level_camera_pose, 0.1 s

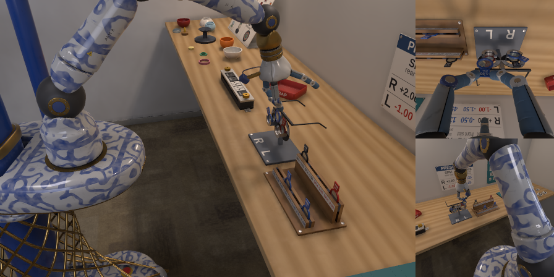R 205 487 932, 26 97 3, 29 -11 95, 81, tips 0 -18 147, 14 10 147, -96 55 128. Camera 680, -1 55 84, 100 2 0
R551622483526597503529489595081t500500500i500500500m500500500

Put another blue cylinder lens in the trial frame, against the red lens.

R552628486526597504529489595067t500506498i493491496m499501499
